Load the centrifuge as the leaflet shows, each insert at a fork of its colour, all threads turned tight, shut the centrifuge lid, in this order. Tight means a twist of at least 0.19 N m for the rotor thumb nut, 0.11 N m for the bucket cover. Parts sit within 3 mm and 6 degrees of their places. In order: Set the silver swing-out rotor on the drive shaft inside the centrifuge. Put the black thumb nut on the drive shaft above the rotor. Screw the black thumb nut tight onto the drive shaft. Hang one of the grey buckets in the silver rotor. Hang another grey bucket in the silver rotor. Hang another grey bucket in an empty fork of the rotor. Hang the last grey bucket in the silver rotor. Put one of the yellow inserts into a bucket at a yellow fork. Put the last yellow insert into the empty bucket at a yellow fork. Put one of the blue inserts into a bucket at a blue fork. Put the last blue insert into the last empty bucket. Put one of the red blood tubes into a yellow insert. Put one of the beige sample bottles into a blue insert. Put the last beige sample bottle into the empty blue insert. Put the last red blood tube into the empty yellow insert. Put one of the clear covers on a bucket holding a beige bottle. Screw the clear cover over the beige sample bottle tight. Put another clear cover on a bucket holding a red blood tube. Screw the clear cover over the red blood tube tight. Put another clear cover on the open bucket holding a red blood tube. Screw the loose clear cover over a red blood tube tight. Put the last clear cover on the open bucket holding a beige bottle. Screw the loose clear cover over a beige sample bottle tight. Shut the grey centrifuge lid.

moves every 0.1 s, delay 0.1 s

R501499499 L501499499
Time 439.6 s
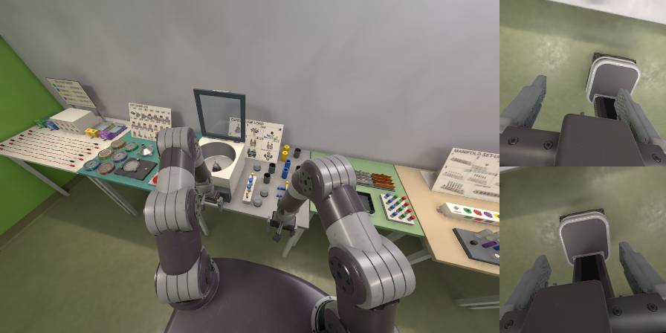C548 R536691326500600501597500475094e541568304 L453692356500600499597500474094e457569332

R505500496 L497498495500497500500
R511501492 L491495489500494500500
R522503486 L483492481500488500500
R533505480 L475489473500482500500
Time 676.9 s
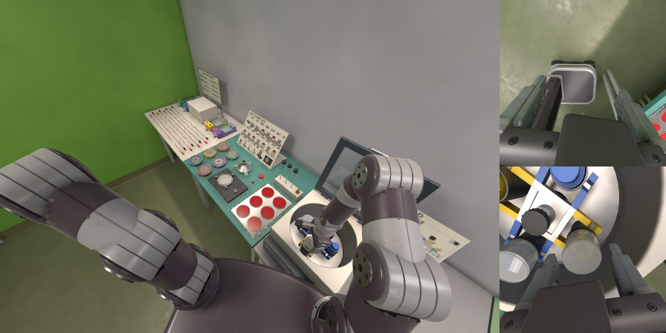C548 R571688314501600501494501400068e567564300 L397670299500600500542500591094e427551287

R522489482500476500500e515489484
R529493476499469500500e522493484
R532495473499464500500e525494482
R533496472500462500500e526496480
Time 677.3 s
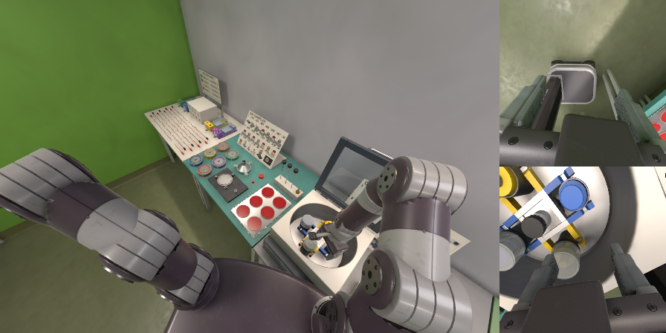C547 R581683305500600501532501405072e574559293 L397670299500600500542500591094e426551287

R534497472500462500500e526497479
R534497473500462500500e525498478
R534497472500462500500e523498477
R534497472500463499500e522499477
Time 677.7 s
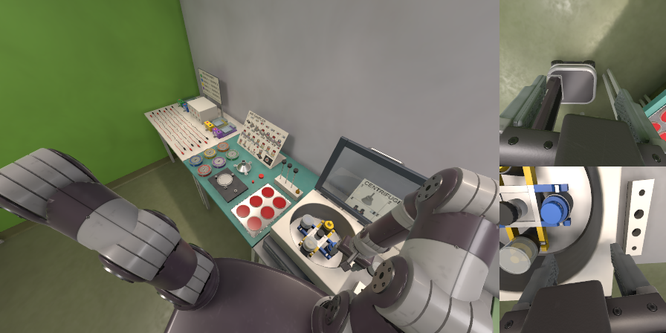C547 R595682294499600501579501438072e585557283 L396669300500600500542500591094e426551287

R534497472500463499500e521499478
R534498472500462499500e520500477
R534498472499462499500e518501477
R532498473499465499500e515502479
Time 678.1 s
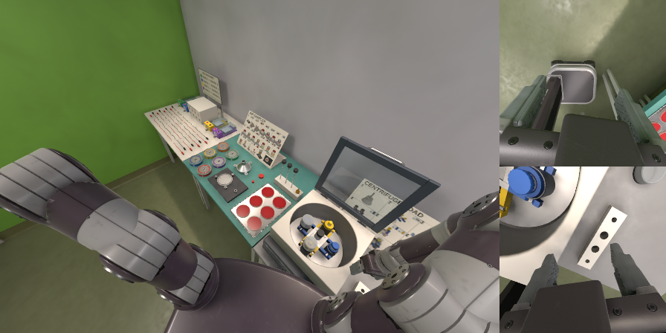C547 R609680282500600502600501490072e594556273 L396669300500600500542500591094e426551287

R530498476499468499500
R522498481499475499500
R515499487500484500500
R508500494500492500500
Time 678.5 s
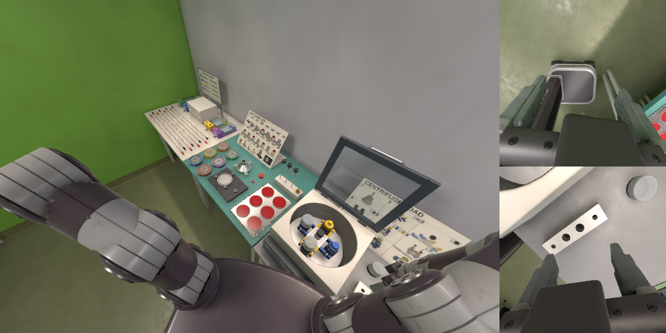C547 R620679273500600501595500532072e599556265 L396669300500600500542500591094e427550287

hold
hold
hold
hold
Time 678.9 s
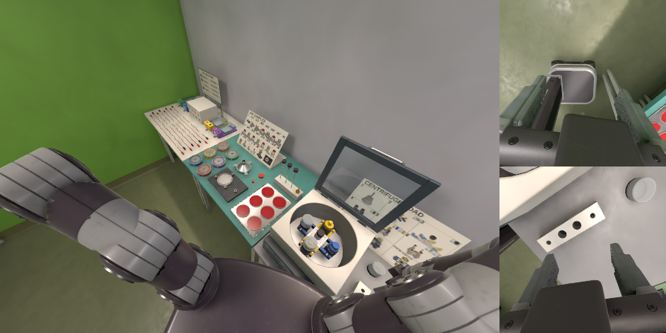C547 R622679272500600501593500536072e600556263 L396669300500600500542500591094e427550287

hold
R500499500
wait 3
R500500500 B500502500
B502508499
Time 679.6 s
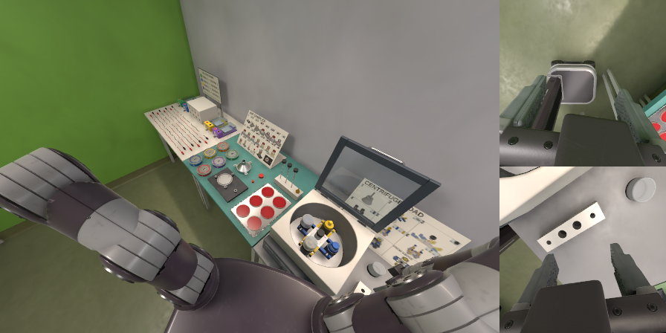C547 R621679272500600501593500536072e600556263 L396669300500600500542500591094e427550287

B503518497
B505528496
B506536495
B508544493
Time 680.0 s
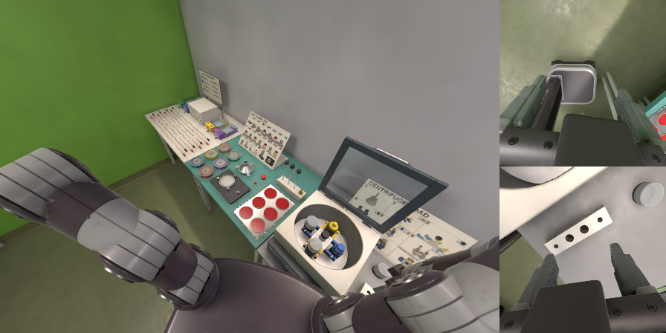C547 R620679273499600501593500536072e600556264 L395668300499600500542500591094e427550286

B509551492
B510557491
B511561491
B511564490
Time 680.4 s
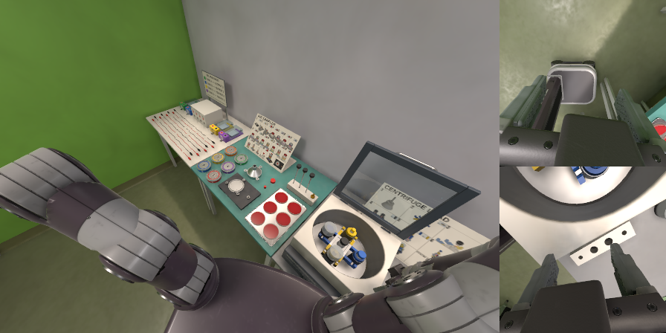C547 R621679272500600501593500536072e603556263 L396668300500600500542500591094e429550285

B511566490
B512567490
B512566490
B511564490
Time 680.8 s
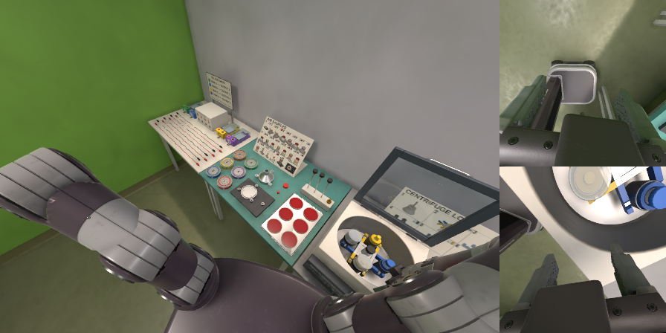C547 R622679272500600501593500536072e604556262 L397669300500600500542500591094e430550285

B511560491
B510555492
B509549493
B507543494
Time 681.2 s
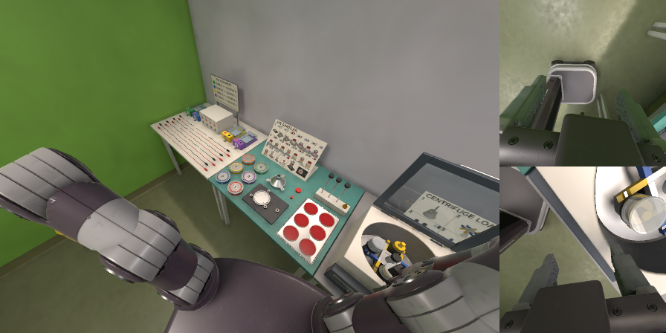C548 R622678272500600501593500536072e603556262 L397669299500600500542500591094e430550285

B506534495
B504525496
B503516497
B501507499
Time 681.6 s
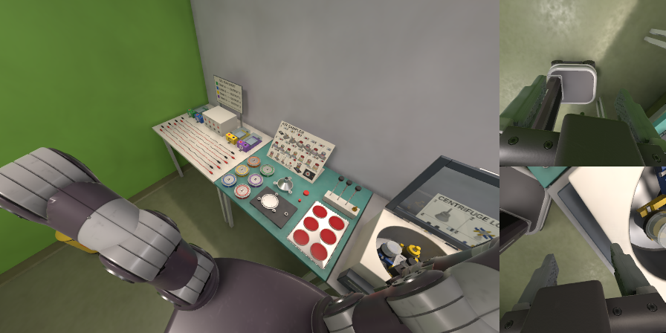C548 R622678272500600501593500536072e603556262 L397669299500600500542500591094e429550285

hold
hold
hold
hold
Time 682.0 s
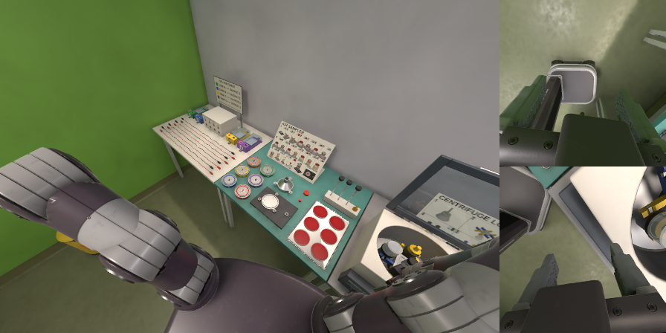C547 R621679272500600501593500536072e600556264 L396668300500600500542500591094e426550287

hold
B502500500
B508500499
B517501498
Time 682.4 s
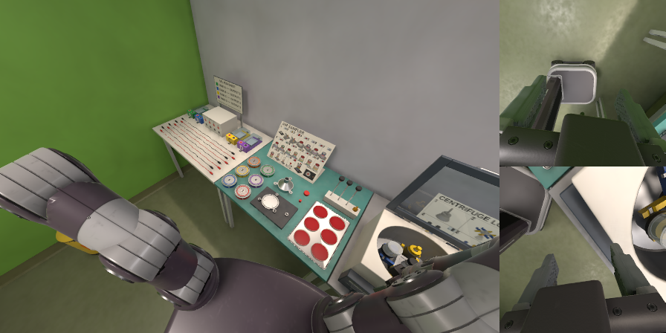C547 R622679272500600501593500536072e600556264 L397669300500600500542500591094e427550287

B527502498
B536502497
B544502496
B550503495
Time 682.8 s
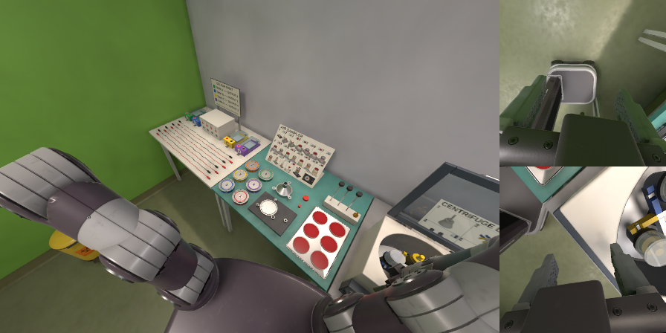C547 R622679273500600501593500536072e600556263 L397669300500600500542500591094e427550285

B556503494
B561503494
B565504494
B568504494
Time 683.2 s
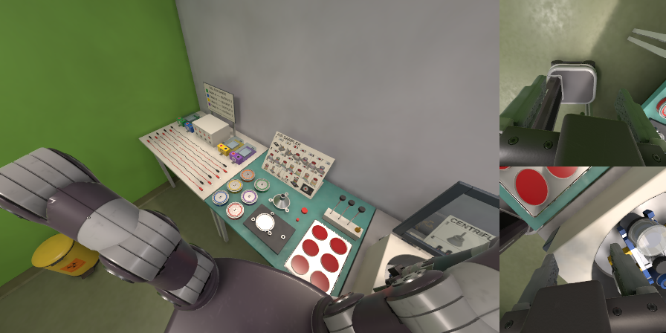C547 R622679272500600501593500536072e599556261 L397669300500600500542500591094e426550284

B569504494
B567503494
B565503493
B562503494
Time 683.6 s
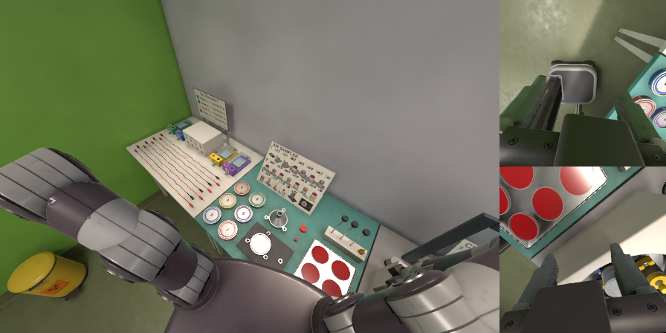C548 R622679272500600501593500536072e599556259 L396669299500600500542500591094e426550282

B558503495
B552503495
B546503495
B538502496
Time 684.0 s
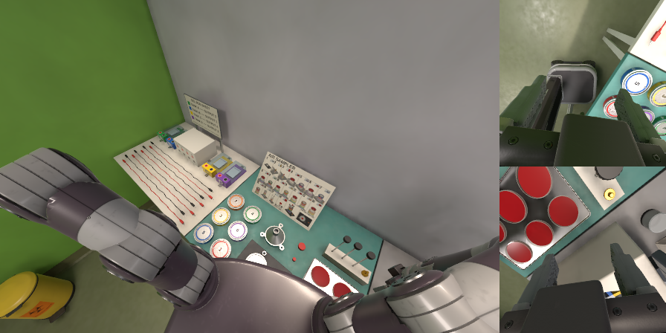C548 R621679272500600500593500536072e599556260 L396669299500600500542500591094e426550283

B529502497
B520501498
B511501499
hold
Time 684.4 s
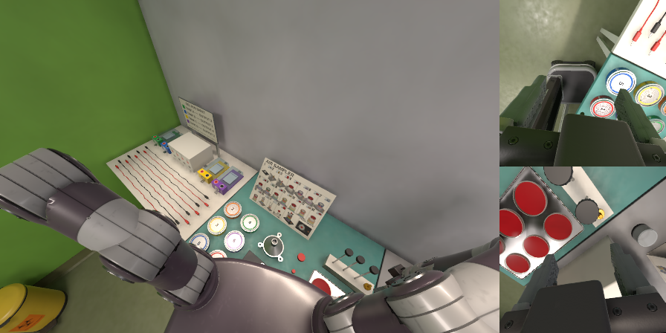C548 R621679271500600501593500536072e600556261 L396669299500600500542500591094e426550284

hold
hold
hold
hold
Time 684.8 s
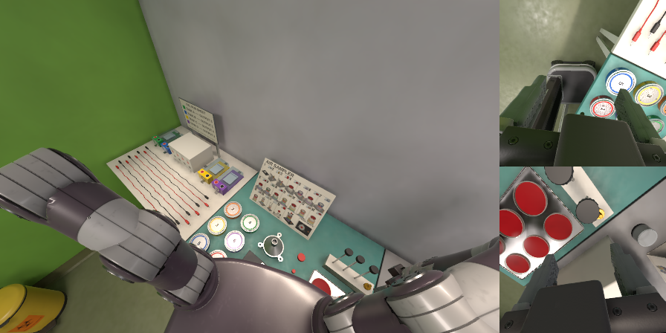C547 R622679272500600501593500536072e600556264 L397669300500600500542500591094e427550287

R504498502495500498500
R509495502489499496500
R517493503482499494500
R527491505475499491500
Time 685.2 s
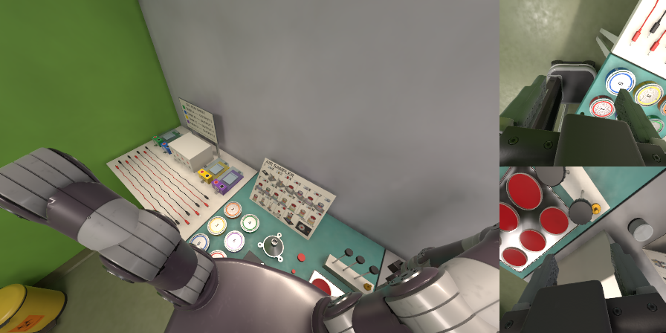C547 R624677273504599489593501537072e599556266 L396669300500600500542500591094e427550287

R537494511471498488500
R543500516472497487500
R543513518479496490500
R540526516487496494500
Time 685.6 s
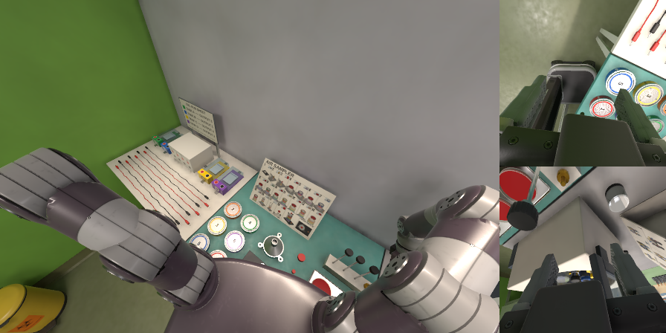C547 R640676278520586453592500540072e600566281 L397669299500600500542500591094e427550286

R537535510494497496500
R533540504498498498500
R531542497500498499500
R530542491
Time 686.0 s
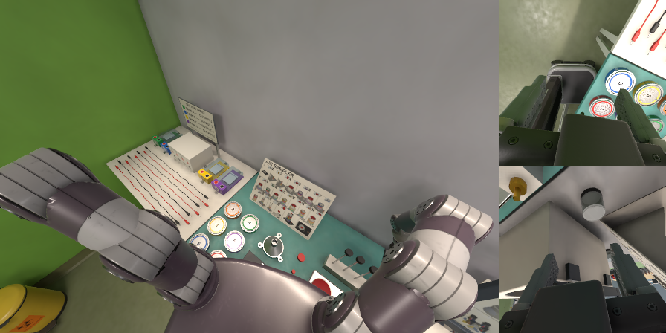C548 R656692282525580445590501543072e610586290 L396669299500600500542500591094e427550286

R528541484
R526540478500500499500
R520536473
R513531471500499499500
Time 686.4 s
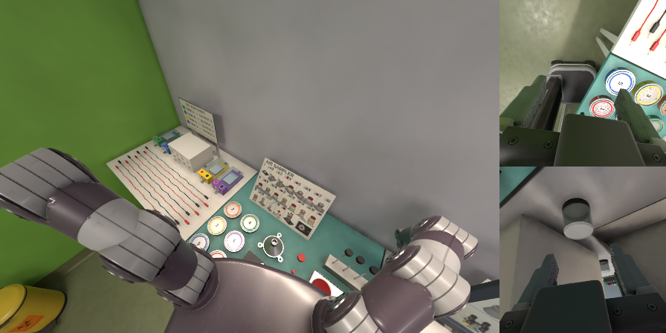C548 R668709275526579445590500543072e618605287 L396669299500600500542500591094e426550286

R506524477
R501517486500499500500
R499509494
hold
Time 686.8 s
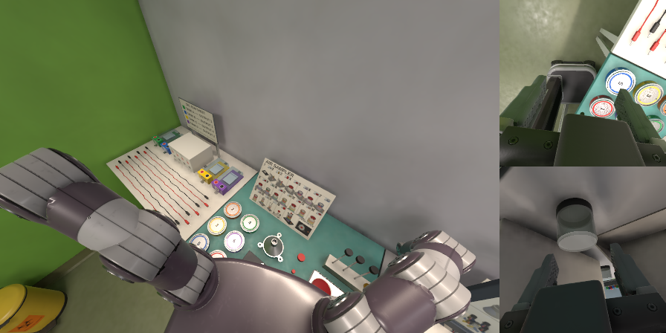C547 R671719267527579445590500544072e622615282 L396669300500600500542500591094e427550287

R500500500
hold
R499500499
R498504498
R497508497
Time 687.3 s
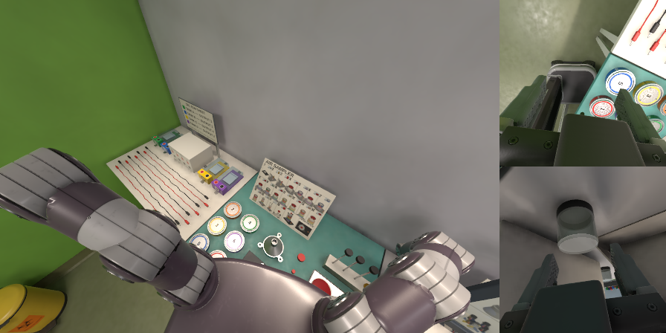C547 R671719267527579445590500544072e622616282 L396669300500600500542500591094e427550286

R498511498
R499513499
R499512500
R499509499
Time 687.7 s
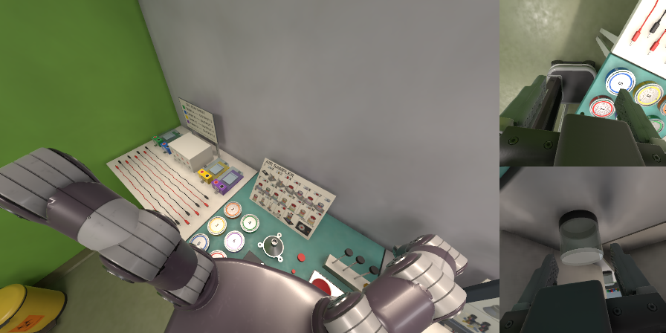C547 R670725266527579445590500544072e622620281 L396669300500600500542500591094e427550286

R500504499
R500500500
hold
R499499500500500500478
hold
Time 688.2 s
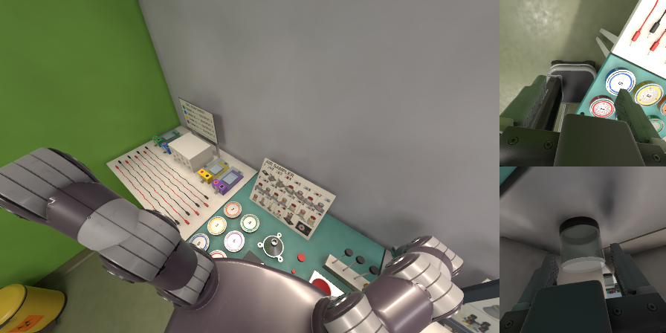C547 R670726266527579445590500544072e622623281 L396669300500600500542500591094e427550287

hold
hold
hold
R500499499500500500496
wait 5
R499499499
hold
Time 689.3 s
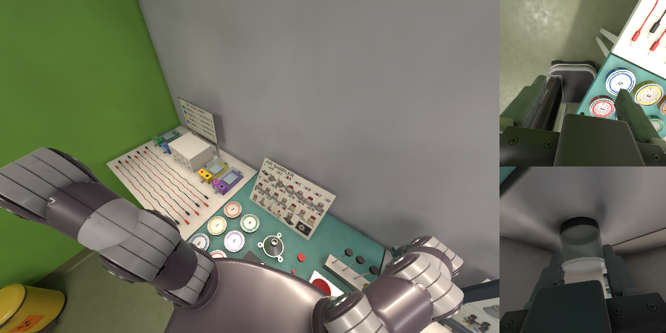C547 R670726266527579445590500544053e622623281 L396669300500600500542500591094e427550286

R499499500
hold
hold
R500491500
R499482501
